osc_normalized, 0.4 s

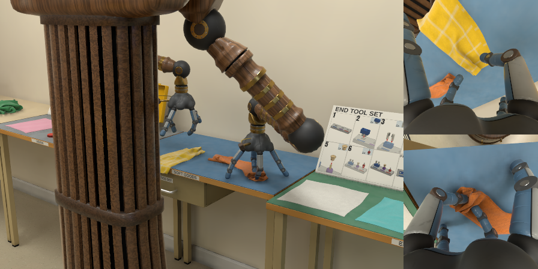R 497 -195 150, -1 0 -100, 75 67 -1, 19, tips 0 -22 173, 116 0 177, 0 16 171, -124 0 174. L 554 240 257, 0 0 -100, -5 100 0, 65, tips 0 42 179, 144 0 159, 0 -43 179, -146 0 158. Base. Camera -1061 -1095 795, 77 58 -26, 60 -80 0

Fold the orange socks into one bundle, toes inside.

[0.022, 0.025, -0.001, 0.000, 0.000, 0.000, 0.86, 0.000, 0.013, -0.001, 0.000, 0.000, 0.000, 0.000, -0.012, -0.001, 0.000, 0.000, 0.000, 0.000, 0.000, 0.000, 0.000, 0.000, 0.000, 0.33, 0.000, 0.000, 0.000, 0.000, 0.000, 0.000, 0.000, 0.000, 0.000, 0.000, 0.000, 0.000, 0.000, 0.000, 0.000]
